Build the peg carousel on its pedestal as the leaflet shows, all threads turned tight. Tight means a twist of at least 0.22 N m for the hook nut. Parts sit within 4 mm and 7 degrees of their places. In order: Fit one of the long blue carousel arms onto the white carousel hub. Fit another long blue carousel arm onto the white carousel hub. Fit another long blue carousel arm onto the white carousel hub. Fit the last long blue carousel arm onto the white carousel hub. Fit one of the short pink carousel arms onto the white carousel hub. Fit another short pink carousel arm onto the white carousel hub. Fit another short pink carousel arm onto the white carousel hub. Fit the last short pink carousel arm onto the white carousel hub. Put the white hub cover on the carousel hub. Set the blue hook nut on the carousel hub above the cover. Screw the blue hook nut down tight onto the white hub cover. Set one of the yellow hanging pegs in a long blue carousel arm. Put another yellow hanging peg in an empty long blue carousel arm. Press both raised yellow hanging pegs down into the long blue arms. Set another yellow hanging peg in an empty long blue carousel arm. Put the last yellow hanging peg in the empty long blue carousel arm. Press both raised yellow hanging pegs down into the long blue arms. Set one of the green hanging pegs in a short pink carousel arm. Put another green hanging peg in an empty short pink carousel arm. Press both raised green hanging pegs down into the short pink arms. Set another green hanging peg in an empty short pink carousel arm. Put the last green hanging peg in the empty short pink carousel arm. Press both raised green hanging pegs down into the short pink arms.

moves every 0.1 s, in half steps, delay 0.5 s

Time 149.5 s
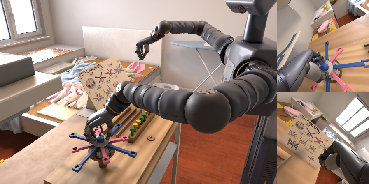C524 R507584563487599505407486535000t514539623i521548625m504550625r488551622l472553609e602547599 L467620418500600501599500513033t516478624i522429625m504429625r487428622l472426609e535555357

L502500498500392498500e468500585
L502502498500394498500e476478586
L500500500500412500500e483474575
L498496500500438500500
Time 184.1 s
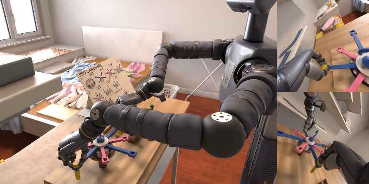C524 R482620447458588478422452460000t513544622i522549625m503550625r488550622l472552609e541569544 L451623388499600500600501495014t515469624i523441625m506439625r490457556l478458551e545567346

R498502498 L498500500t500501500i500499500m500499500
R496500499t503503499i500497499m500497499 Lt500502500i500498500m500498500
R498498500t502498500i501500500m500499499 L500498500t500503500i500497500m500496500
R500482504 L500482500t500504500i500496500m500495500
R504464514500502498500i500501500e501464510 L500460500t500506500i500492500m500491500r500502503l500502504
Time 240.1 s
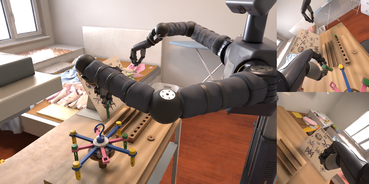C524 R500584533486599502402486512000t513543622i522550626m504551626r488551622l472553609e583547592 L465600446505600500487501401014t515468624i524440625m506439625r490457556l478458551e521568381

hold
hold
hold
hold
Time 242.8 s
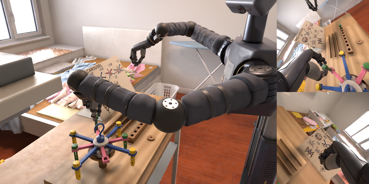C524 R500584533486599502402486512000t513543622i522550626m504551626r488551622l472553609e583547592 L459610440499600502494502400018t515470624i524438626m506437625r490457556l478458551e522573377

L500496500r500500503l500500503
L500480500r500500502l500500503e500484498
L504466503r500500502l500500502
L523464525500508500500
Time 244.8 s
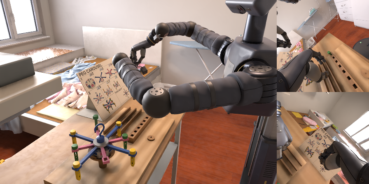C524 R500584533486599502402486512000t513543622i522550626m504551626r488551622l472553609e583547592 L505613494499600501443500418032t515476624i524430625m507429625r490459566l478461560e516577406

L509526507
L500512500
L500504500500500500500
hold
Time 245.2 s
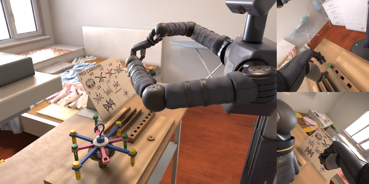C524 R500584533486599502402486512000t513543622i522550626m504551626r488551622l472553609e583547592 L520623510500600500430500429032t515476624i524430625m507429625r490459566l478461560e518581421

hold
hold
hold
L500514498
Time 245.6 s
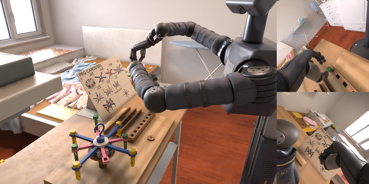C524 R500584533486599502402486512000t513543622i522550626m504551626r488551622l472553609e583547592 L521628512500600500428500431032t515476624i524430625m507429625r490459566l478461560e519583422

L500530500
L500536500
L500532500
L500524498
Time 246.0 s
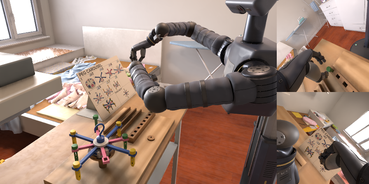C524 R500584533486599502402486512000t513543622i522550626m504551626r488551622l472553609e583547592 L521628513500600500428500431032t515476624i524430625m507429625r490459566l478461560e519583422

L500514500
hold
hold
hold
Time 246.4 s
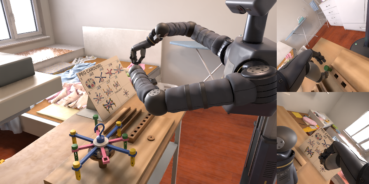C524 R500584533486599502402486512000t513543622i522550626m504551626r488551622l472553609e583547592 L521634513500600500428500431032t515476624i524430625m507429625r490459566l478461560e520587422

Lt500495500i500505500m500504500
hold
Li500505500m500504500
Lt500496500i500505500m500504500
Lt500496500i500505500m500504500
Lt500496500i500506500m500504500
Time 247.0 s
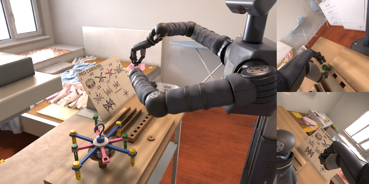C524 R500584533486599502402486512000t513543622i522550626m504551626r488551622l472553609e583547592 L521636513500600500428500431030t515476624i524431625m507430625r490459566l478461560e520588422

Lt500496500i500506500m500505500
Lt500499500i499501500m499500500
Lt501494498i499502499m499501499r500500499l500500499
Lt501488496i499504498m500503498r500500497l501500497
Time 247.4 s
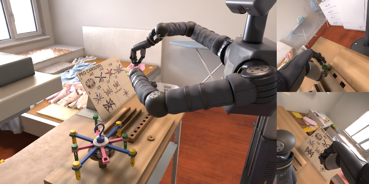C524 R500584533486599502402486512000t513543622i522550626m504551626r488551622l472553609e583547592 L521636513500600500428500431019t515470624i524437626m507435625r490459566l478461560e520588422

Lt501486496i499506498m500506498
Lt501488497i499507498r500500497l501499497
L500494498m500507498r500500497l501500497
L500484498r500500497l501500498
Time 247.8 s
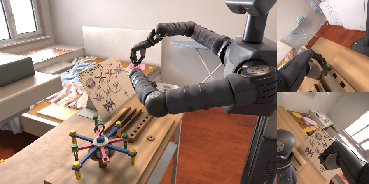C524 R500584533486599502402486512000t513543622i522550626m504551626r488551622l472553609e583547592 L521636513500600500428500431016t515470625i524440626m506437625r490459566l478461560e520588422

L500472500r500500497l500500498
L502458500e492472499
Rt502500501 L496446486500498500500t501488496r500499497l500500498
L486438466500494500500
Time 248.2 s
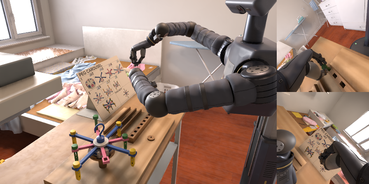C524 R500584533486599502402486512000t513543622i522550626m504551626r488551622l472553609e583547592 L521636512500600500428500431014t515468624i524440626m506438625r490460562l479460556e520588422

R497494492500498500500 L472440439500488498500r500499498l500499498
R491484479500496502500 L463446414500484498500
R481480458499492504500 L459454400500482498500r499499498e496476404
R472484435497488506500t501500500 L457460397498480498500
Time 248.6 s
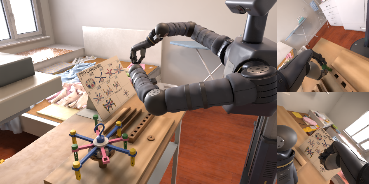C524 R500584533486599502402486512000t513543622i522550626m504551626r488551622l472553609e583547592 L521629512500600500428500430014t515468624i524441626m507438625r490460560l479460554e518583420

R463492414497486508500e445486463 L455464397498480498500r500499499l500499499
R455500399497482510500e433490450 L457468397498480498500
R450504389495480511500e428498442 L457472397500480498500
R449508385496480513500e430506440 L455474397500482498500
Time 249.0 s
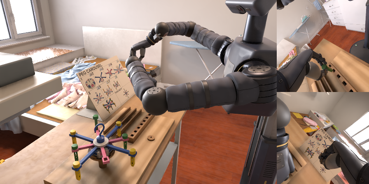C524 R499582530485599501402485510000t513543623i522551626m504551626r488551622l472553609e580546590 L515616497500600500435501424014t515468624i524441626m507438625r490459557l479460552e517578403

R449510385496480513500e433508436 L455474397498482498500
R450514387496480513500e437514431 L455476395498480498500
R450518389498480514500e440518427 L457478395498480498500
R450522387498480514500e444526424 L457480395498480498500
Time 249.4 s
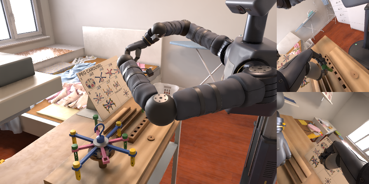C524 R490581510479598497402479498000t513543623i522551626m504551626r488551622l472553609e566544579 L506609474501600500448500414014t515468624i524441626m507438625r490458556l478459551e521575382

R450524387498480514500e447530418 L455482395498480498500
R450528389498480514500e456530419 L455484395498480498500
R450534393498482516500e461534416 L455486395498480498500
R451540395500482516500 L455490395498480498500
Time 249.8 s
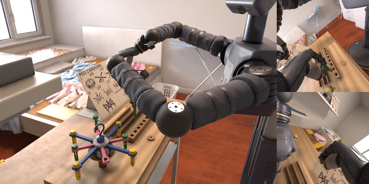C524 R478584485471595490406470484000t513543623i522551626m504551626r488551622l472553609e552547563 L496603451503600500462501408014t515468624i524441626m507438625r490458556l478459551e528572366

R458546407500484512500t501499500 L457494395498480498500
R469548429499488510500 L454500393498480500500
R481546460499494508500 L460512406498482500500e514496484
R490540487 L471524433498486498500e509498491
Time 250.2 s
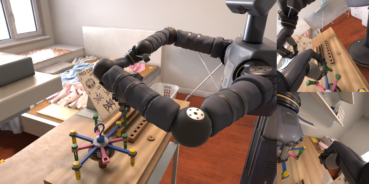C524 R467589459464592484413461470000t513543623i522551626m504551626r488551622l472553609e542553545 L487599427504600499476500403014t515468624i524441626m507438625r490458556l478459551e535569356

R498526500t501500500 L483528460498492500500
R500510504 L494528485
L500520498498500500500
hold
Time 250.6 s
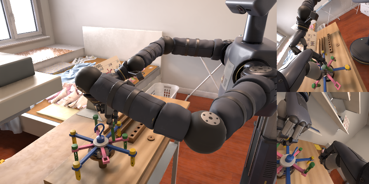C524 R459599440458589480420454461000t513543622i522550626m504551626r488551622l472553609e538562530 L477599403505600500492500400014t515468624i524441626m507438625r490458556l478459551e540569351

hold
hold
R500500502
hold
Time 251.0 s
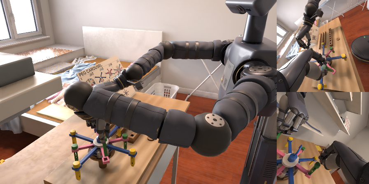C524 R459604439457588479421453462000t513543622i522550626m504551626r488551622l472553609e538565530 L474605395506600499497499400014t515468624i524441626m507438625r490458556l478459551e541570350

hold
R500506500 L500506500504500501500
R502510498 L500514500506500501500
R502512498 L498514500504500501500
R500510498 L498512500
R500508500 L502510500502500504500
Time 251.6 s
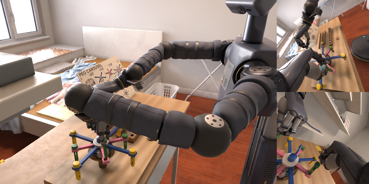C524 R459604440457588479421453462000t513543622i522550626m504551626r488551622l472553609e538565530 L474605395506600498496499400014t515468624i524441626m507438625r490458556l478459551e540570350

R502506502 L508508497505500507500
R502504502 L507506495505498507500
R500502500 L506504497503500506500
L502504500
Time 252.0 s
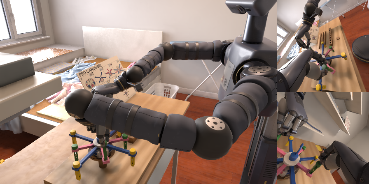C524 R459606439457588479421453462000t513543622i522550626m504551626r488551622l472553609e538567529 L474609396504600502496502400014t515468624i524441626m507438625r490458556l478459551e541571350

hold
R500502500
R500502500 Lt502489497m499507497
R500504500 L500504500
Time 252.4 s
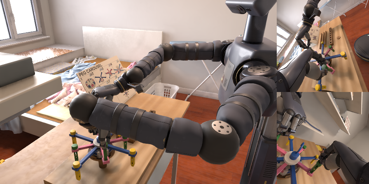C524 R459607439457588479421453462000t513543622i522550626m504551626r488551622l472553609e538568529 L475609395499600505496504400013t515468624i524441626m507438625r490458556l478459551e544572347

R500510500e500498498 L500512500
R502520500t501501500i500498499m500498499 L500520500
R500534502t501505498i500495498m500497498 L500532498
R498546502t502506497i499494497m501496497 L498544498
